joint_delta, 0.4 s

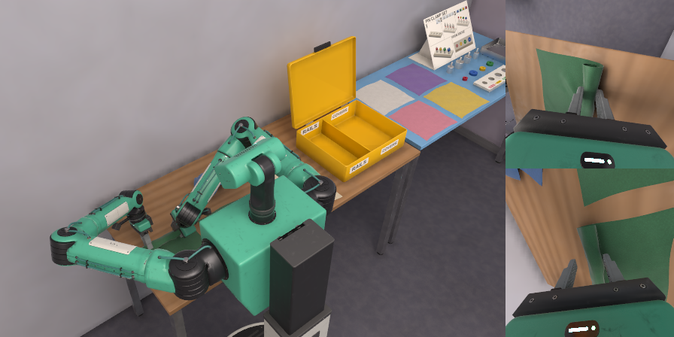R joints 94 4 -118 109 53 -75 28, 512 64 44, 52 0 -85, -85 0 -52, 52. L joints 88 37 -111 95 104 -80 -37, 528 197 25, -35 0 -94, 94 0 -35, 25. Torso joints 616. Base. Camera -689 591 1519, 59 -44 -67, -61 -79 -1

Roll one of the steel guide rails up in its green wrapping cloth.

R492530551428689549335503 L521542476613346602607475 T501 B500500500
